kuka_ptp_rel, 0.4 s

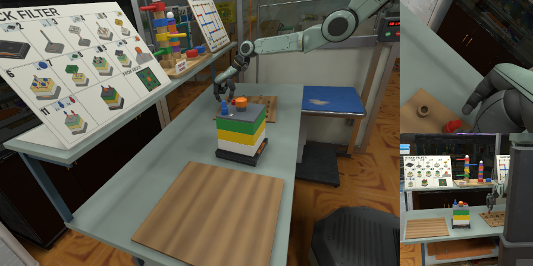R joints 6 35 48 16 -49 -28, 792 -7 72, 0 0 -100, 96 27 0, 15, tips 19 32 148, 20 80 150, 8 52 89, -14 49 79. Torso joints 834. Base. Camera 316 914 494, 50 -70 -50, -85 -52 -12

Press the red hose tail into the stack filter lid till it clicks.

PTP_REL {A1 -0.22, A2 1.15, A3 -5.51, A4 1.05, A5 4.25, A6 -1.47}
GRIP(10.1)
SET_thumb({thumb_x -0.5, thumb_y -3.7, thumb_z 0.8})
SET_index({index_x -0.5, index_y 1.7, index_z 0.9})
SET_middle({middle_x -0.7, middle_y -0.2, middle_z 2.4})
SET_ring({ring_x 0.0, ring_y 0.2, ring_z 2.6})
